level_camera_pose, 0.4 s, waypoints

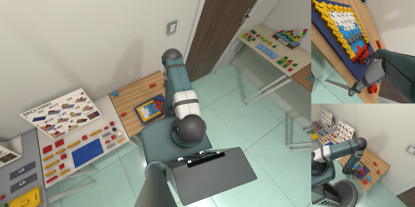R 95 950 369, 30 95 6, -54 12 83, 95, tips 15 -8 124, 17 101 125, 4 102 125. Base. Camera 994, 0 91 42, 100 0 0
R524737342530595506446512583095t500500500i500500500m500500500 B500500500

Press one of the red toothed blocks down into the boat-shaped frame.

R524735344531595503446515583069t500513501i505488500m500486500
